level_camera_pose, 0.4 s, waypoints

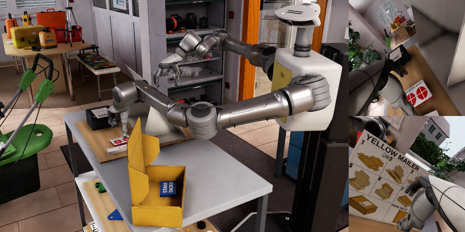R -45 485 1538, -7 100 -1, -98 -7 -17, 74, tips 11 6 134, 26 97 136, 7 96 135, -11 43 71. L -249 623 1321, -1 100 2, 54 2 -84, 103, tips 9 8 134, 26 -110 136, 7 -111 136, -10 -44 71. Base. Camera 692, -1 39 92, 100 2 0
R489621635493600499402493483074t500500500i500500500m500500500r500500500 L438656580499600502554502416103t500500500i500500500m500500500r500500500 B500500500

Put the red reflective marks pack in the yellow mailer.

R489621635494600499402493483074 L438658580499600502554502416102t500498501i500503500m500502500r500499499
